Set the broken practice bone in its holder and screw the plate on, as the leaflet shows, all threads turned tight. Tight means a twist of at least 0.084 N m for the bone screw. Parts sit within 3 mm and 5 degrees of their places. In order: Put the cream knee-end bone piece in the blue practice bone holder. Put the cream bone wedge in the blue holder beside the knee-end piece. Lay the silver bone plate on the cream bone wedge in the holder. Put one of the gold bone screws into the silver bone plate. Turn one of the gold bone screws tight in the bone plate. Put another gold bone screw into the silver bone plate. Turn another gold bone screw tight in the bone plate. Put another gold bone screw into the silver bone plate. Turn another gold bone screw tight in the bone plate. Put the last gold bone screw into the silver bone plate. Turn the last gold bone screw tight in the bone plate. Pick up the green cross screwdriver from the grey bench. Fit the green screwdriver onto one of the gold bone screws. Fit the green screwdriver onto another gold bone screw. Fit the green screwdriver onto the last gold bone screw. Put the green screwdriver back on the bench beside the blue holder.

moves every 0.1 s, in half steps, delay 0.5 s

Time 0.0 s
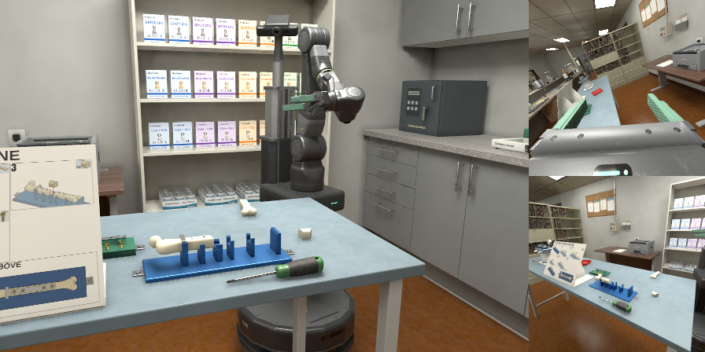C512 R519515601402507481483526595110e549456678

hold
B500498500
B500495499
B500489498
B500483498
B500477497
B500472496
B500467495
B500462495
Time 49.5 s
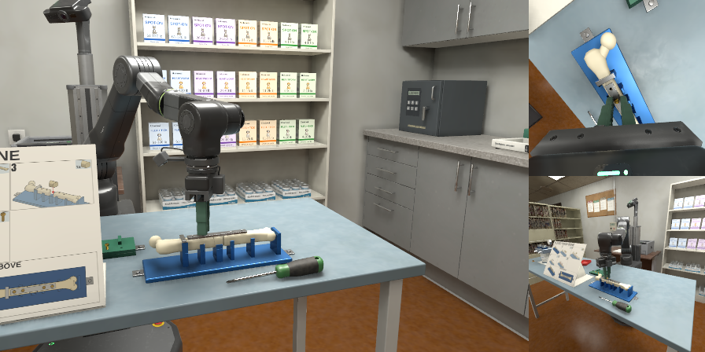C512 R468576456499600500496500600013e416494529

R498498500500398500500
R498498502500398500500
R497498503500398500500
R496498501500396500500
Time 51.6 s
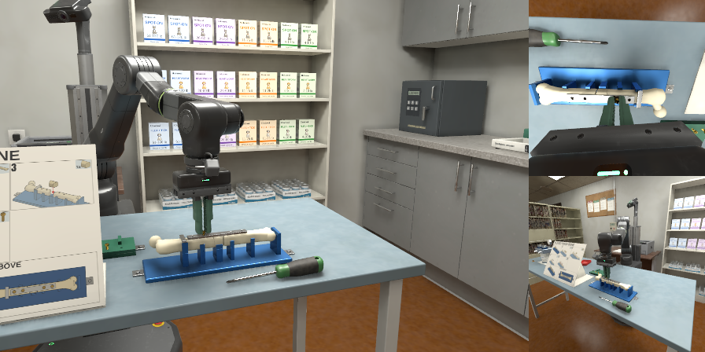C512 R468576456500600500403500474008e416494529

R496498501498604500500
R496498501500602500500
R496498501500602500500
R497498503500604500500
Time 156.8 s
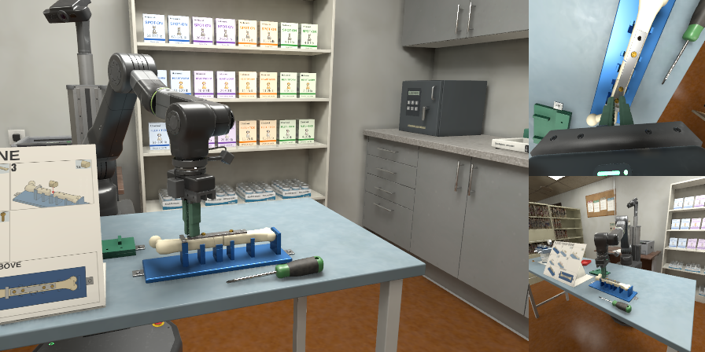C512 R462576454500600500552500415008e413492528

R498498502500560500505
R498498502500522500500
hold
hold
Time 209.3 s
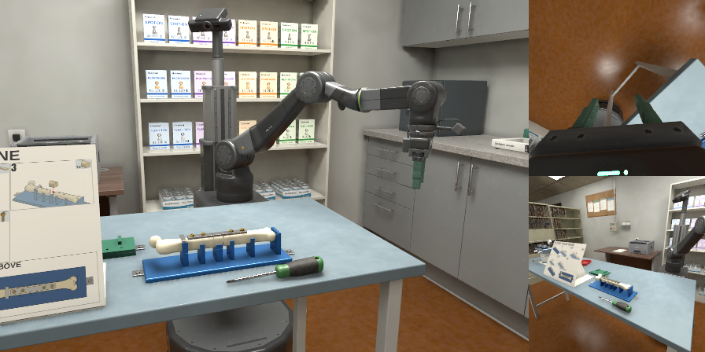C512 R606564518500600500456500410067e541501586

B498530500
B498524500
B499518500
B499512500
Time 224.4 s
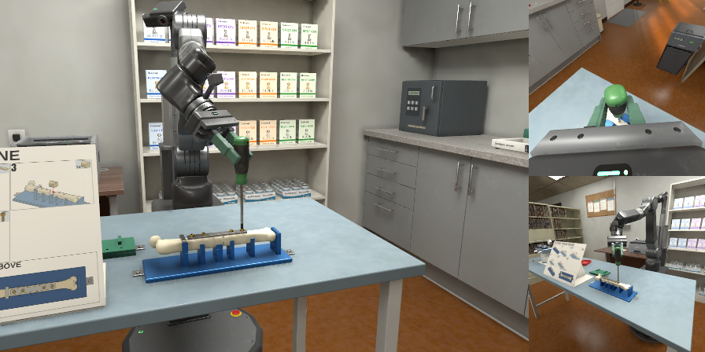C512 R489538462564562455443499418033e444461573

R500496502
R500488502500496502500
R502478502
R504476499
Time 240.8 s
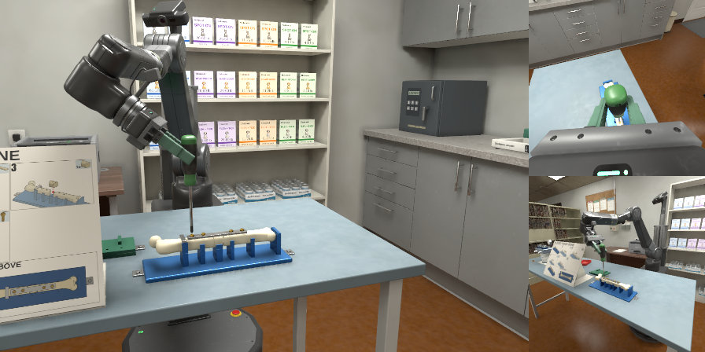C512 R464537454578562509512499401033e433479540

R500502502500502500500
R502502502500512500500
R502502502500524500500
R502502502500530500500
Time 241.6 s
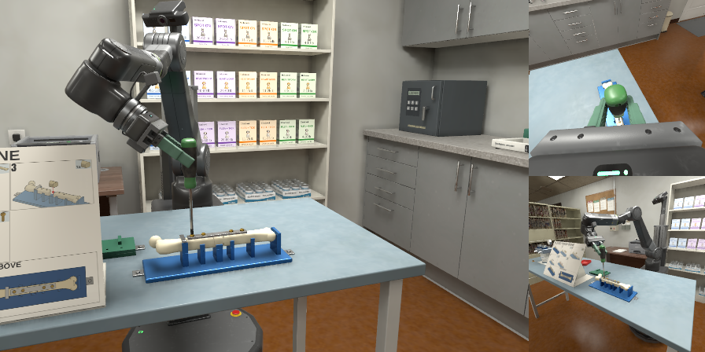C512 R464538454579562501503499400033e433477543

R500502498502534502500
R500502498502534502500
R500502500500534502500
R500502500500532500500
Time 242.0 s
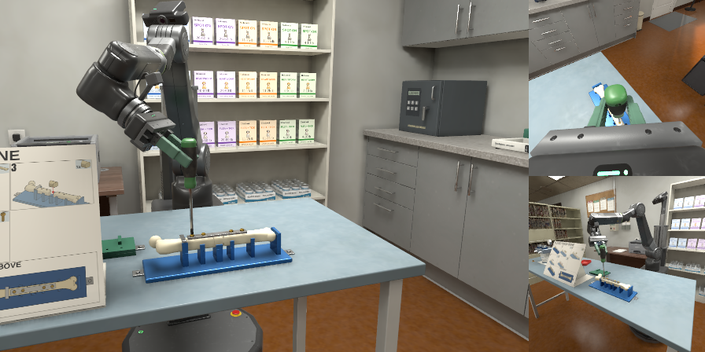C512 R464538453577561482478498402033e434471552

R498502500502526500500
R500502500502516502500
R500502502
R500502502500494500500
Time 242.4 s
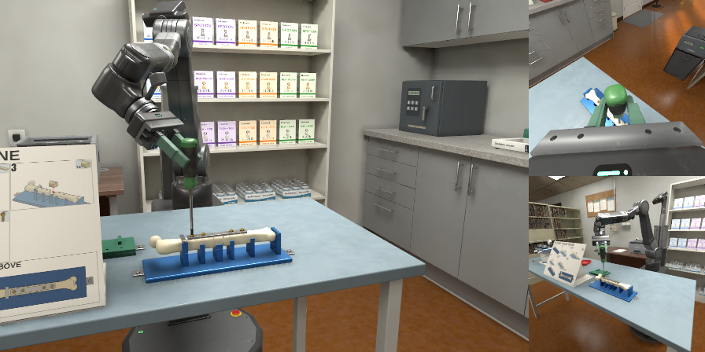C512 R464538453571561466458499409033e435467558

R498502502500486500500
R500502502502484502500
R501500504500486502500
R501494504
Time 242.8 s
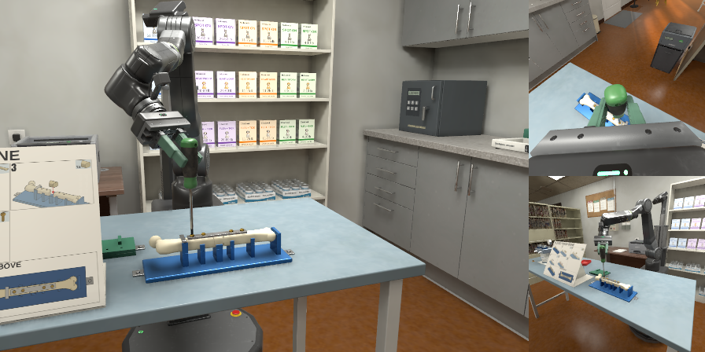C512 R464538453565561455444498417033e436464565

R500486502500496502500
R504480501
R506478501
R506484501
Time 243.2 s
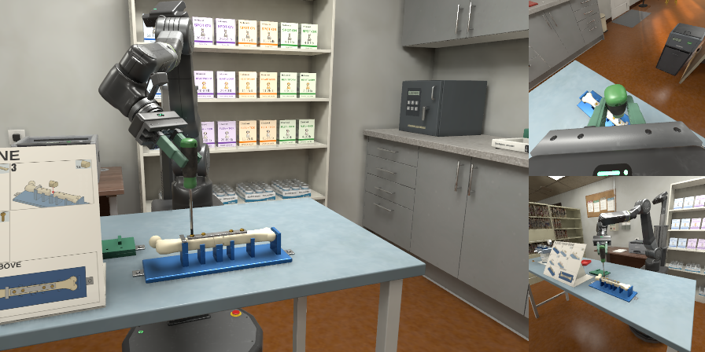C512 R464538453569561461452499412033e436465562

hold
hold
hold
hold
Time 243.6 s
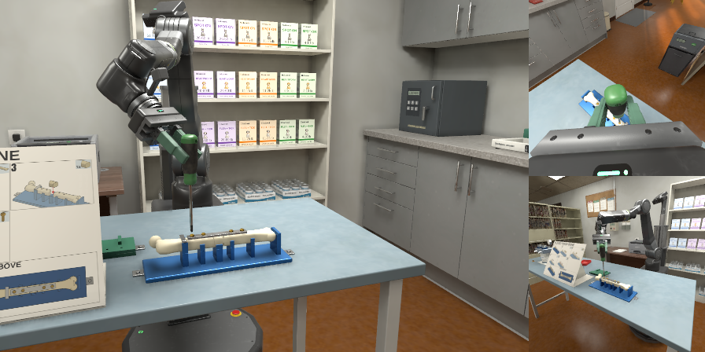C512 R464535452569562463454499411033e436465562

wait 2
R511482502504496507500
R523468503508490517500
R547470500511486524500
R567484498513482530500
R577500496513482532500
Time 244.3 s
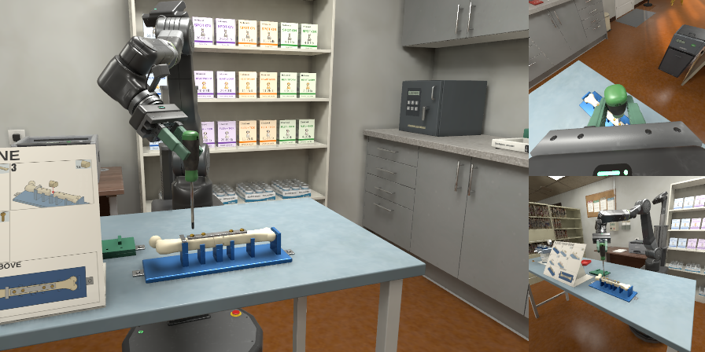C512 R465534452569562463454499411033e436465562

R577510498511482532500
R573520499511480532500
R571526497509480535500
R571536495507482535500
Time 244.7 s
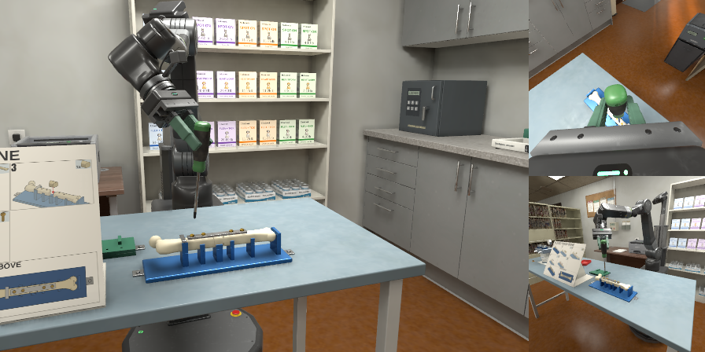C512 R474529452560576476464499407033e442467558

R569540496507482535500
R562546495506480536500
R558552496506480536500
R554558495504480536500
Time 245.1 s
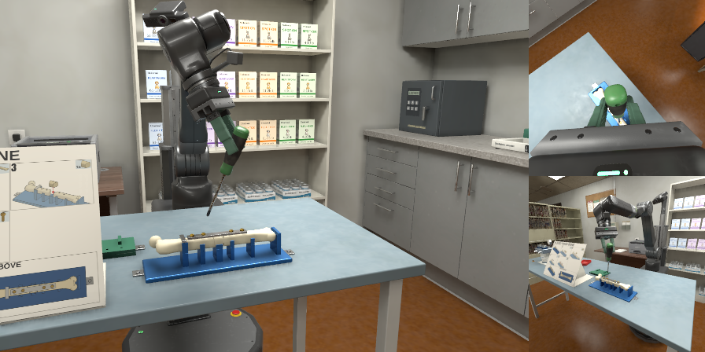C512 R488533451544589489476500403033e451472551

R548564496502480536500
R542568495499480535500
R536570496499480535500
R530574496498480537500
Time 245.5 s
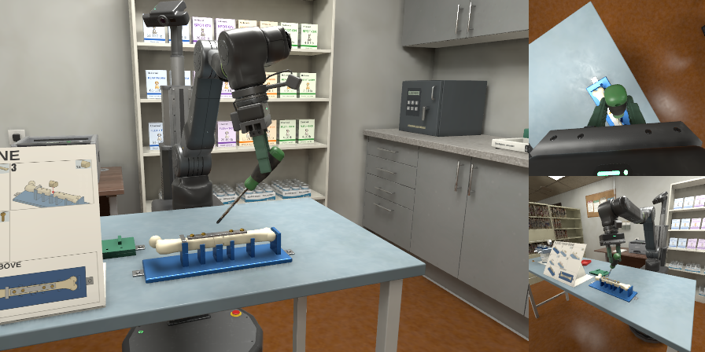C512 R503542449519598499491500400033e466483541

R523576495496482538500
R515576495495482536500
R509576496493480534500
R503576497493480534500
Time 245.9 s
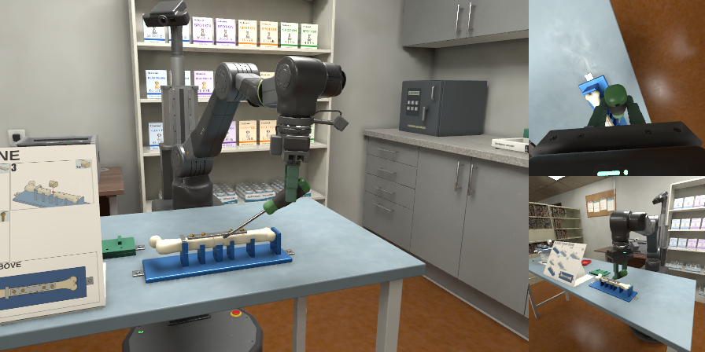C512 R514559448488599500508501400033e485501533

R502570498493482532500
R497556497493488524500
R496540499495492513500
R496528501
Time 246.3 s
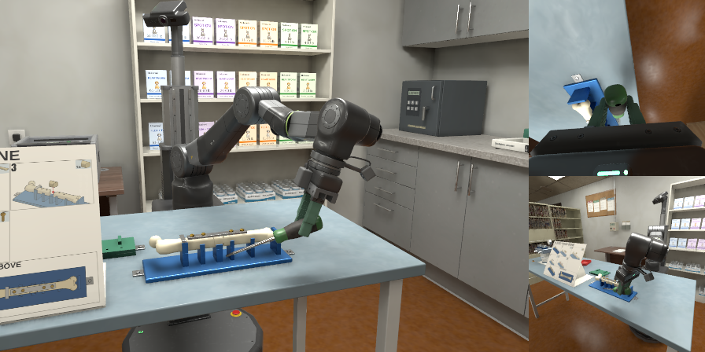C512 R518576446461592493522502402033e497515531

R497520503
R498510502500500500500
hold
hold
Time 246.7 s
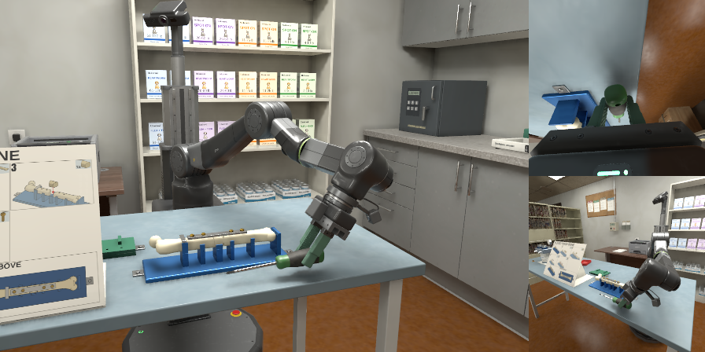C512 R519589445446583484531502405033e502523531

hold
hold
hold
R496496499
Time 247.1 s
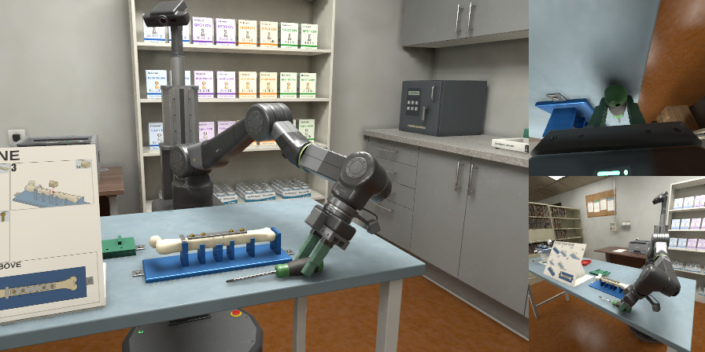C512 R519592446446583484532502405033e503523531

hold
R496498501
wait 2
R496498501500500500519
hold
R498498502
hold
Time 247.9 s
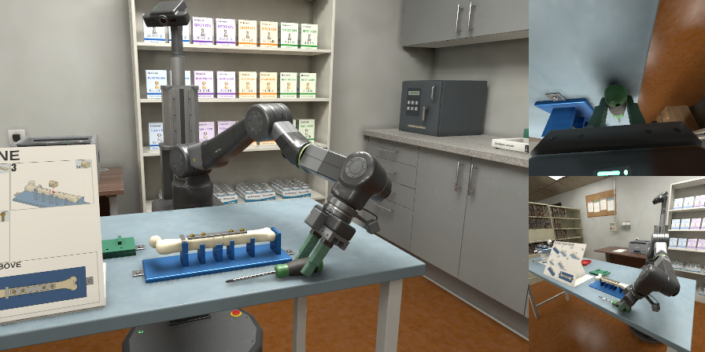C512 R518592445446583484532502405033e502524531

R498496502
R498482500
R498466500
R496458501
R497454503500500500504
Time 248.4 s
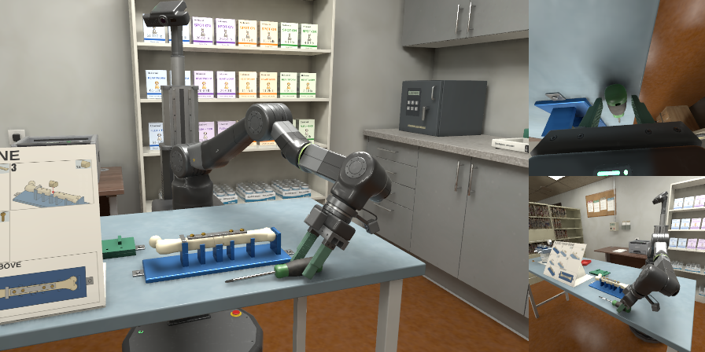C512 R518592445446583484532502405052e502524531

R495444505
R494434509500500500509
R488430521
R482430532500500500503
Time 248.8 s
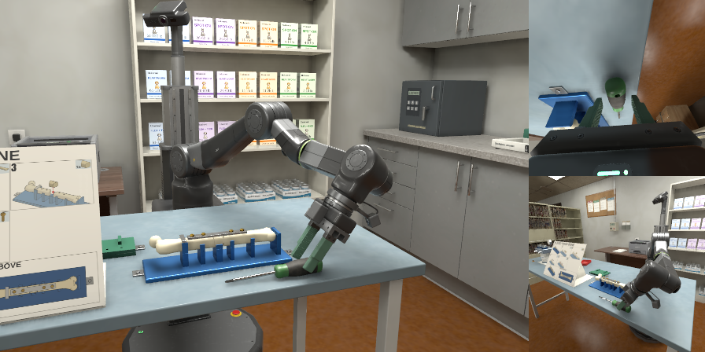C512 R518586445446583484532502405052e502522531

R476436542
R473446547
R476460542
R482470532
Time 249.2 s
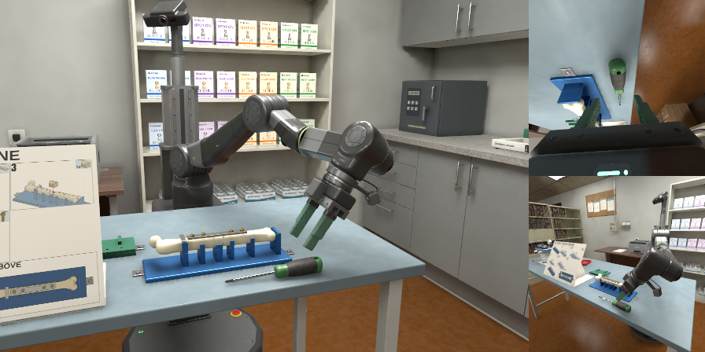C512 R517573447446583484532503405061e500515534

R490484519
R495494507500500500503
hold
hold
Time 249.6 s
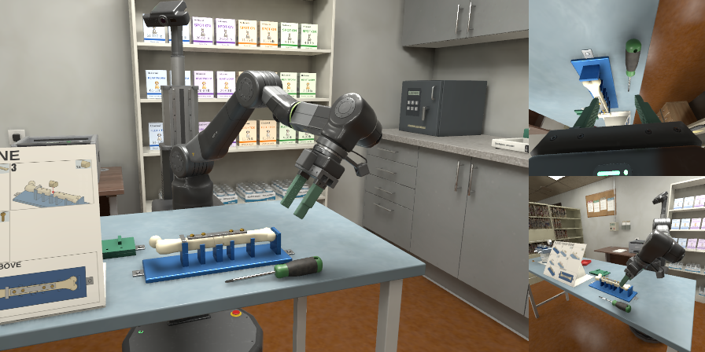C512 R512561456446583484532502405064e494499542

hold
hold
hold
hold
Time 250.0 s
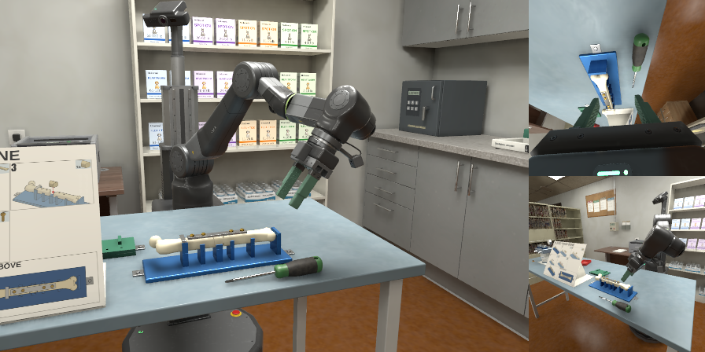C512 R511560459446583484532502405064e493496544

hold
hold
hold
hold
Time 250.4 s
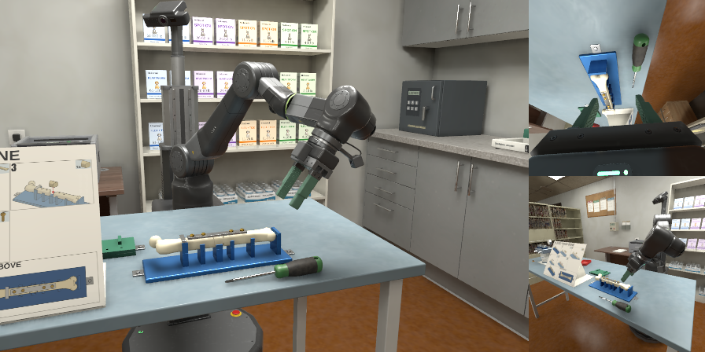C512 R511560459446583484532503405067e493496544

hold
hold
hold
hold
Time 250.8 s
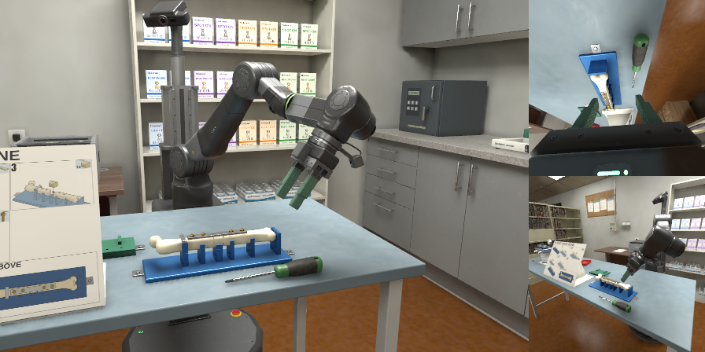C512 R511560459446583484532503405067e493496544

done
